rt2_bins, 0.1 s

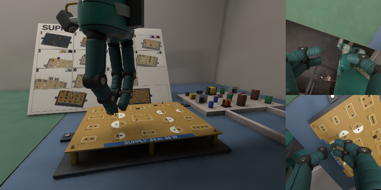R 381 -12 88, 0 0 -100, 89 -47 0, 1, tips 0 -9 146, 12 11 148, -12 6 146. L 272 326 203, 0 1 -100, 28 -96 -1, 43, tips 0 31 130, 12 -29 130, -12 -29 131. Base. Head -11 15. Camera 186 -18 149, 95 -19 -26, -19 -98 0

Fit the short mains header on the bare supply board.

0 127 135 124 128 128 128 255 128 128 128 128 128 128 128 128 128 128 128 128 128 128 128 168 128 128 128 128 128 128 128 128 128 128 128 128 128 128
